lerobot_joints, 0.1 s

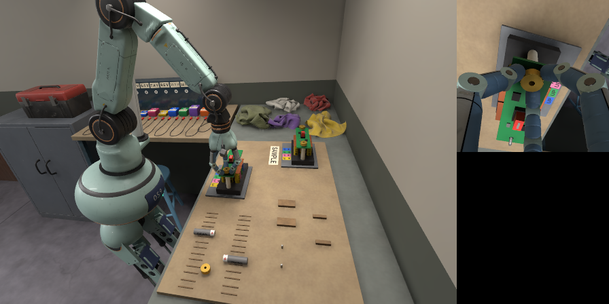R joints 3 11 125 1 36 -168, 372 -16 973, 1 0 -100, -96 27 -1, 21, tips 0 -18 147, 15 9 147, -17 10 147. Torso joints 288. Base. Camera 570 -714 1455, -22 84 -50, 97 20 -9
{"j1.pos": 2.6, "j2.pos": 11.3, "j3.pos": 124.9, "j4.pos": 0.9, "j5.pos": 36.2, "j6.pos": -167.8, "grip.pos": 15, "thumb_x.pos": 0.0, "thumb_y.pos": -18.3, "thumb_z.pos": 147.3, "index_x.pos": 15.5, "index_y.pos": 9.1, "index_z.pos": 146.8, "middle_x.pos": -16.9, "middle_y.pos": 9.8, "middle_z.pos": 147.1, "t1.pos": 288.1, "forward.pos": 0.0, "left.pos": 0.0, "turn_left.pos": 0.0}

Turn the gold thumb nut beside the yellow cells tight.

{"j1.pos": 2.6, "j2.pos": 11.2, "j3.pos": 125.1, "j4.pos": 0.8, "j5.pos": 36.2, "j6.pos": -166.3, "grip.pos": 4, "thumb_x.pos": 0.0, "thumb_y.pos": -12.3, "thumb_z.pos": 143.3, "index_x.pos": 7.5, "index_y.pos": 4.1, "index_z.pos": 141.8, "middle_x.pos": -7.9, "middle_y.pos": 4.8, "middle_z.pos": 142.1, "t1.pos": 288.0, "forward.pos": 0.0, "left.pos": 0.0, "turn_left.pos": 0.0}
